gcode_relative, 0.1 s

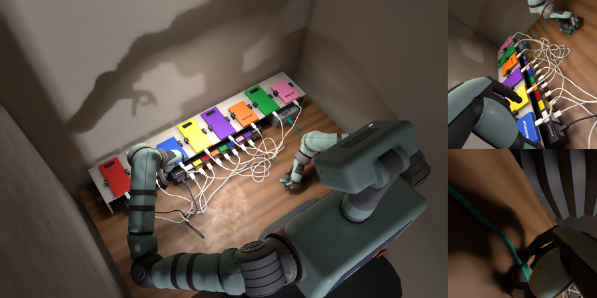R 315 -156 799, 32 33 -89, -72 69 0, 4, tips 15 28 89, 16 51 90, 6 37 60. L 475 227 1042, 8 3 -100, -26 97 0, 51, tips 13 4 104, 13 -82 105, 5 -37 62. Base. Camera -86 446 2074, 44 -32 -84, -56 -83 2

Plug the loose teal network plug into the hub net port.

T1 G91 G1 X-0.6 Y0.1 Z2.7 A0.0 B0.0 C0.0 S0.0
T1 M100 (index) -0.5 -1.0 -1.2
T1 M100 (middle) 0.0 0.1 -1.6
